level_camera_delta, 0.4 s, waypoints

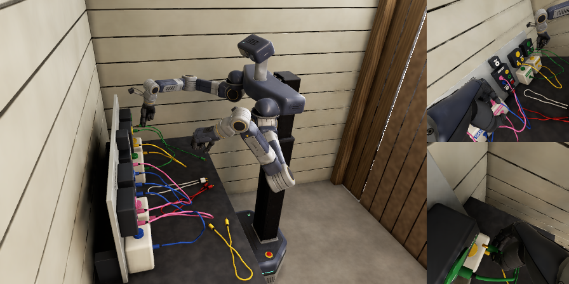R -383 784 1515, -15 87 -46, -19 44 88, 8, tips 15 35 124, 24 59 126, 7 58 125, -10 43 56, -22 42 51. L -37 627 1011, -17 96 21, 96 22 -20, 12, tips 15 -28 124, 16 -66 125, 6 -44 75, -10 -40 66, -21 -39 59. Base. Camera 1014, 1 51 86, 100 -2 0

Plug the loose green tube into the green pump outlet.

R480500495503501493492t503521492i498488496m499490496r500500500l501499500 L500500499500500500499t500500500i500500500m500500500r500500499l501500499 B500500500
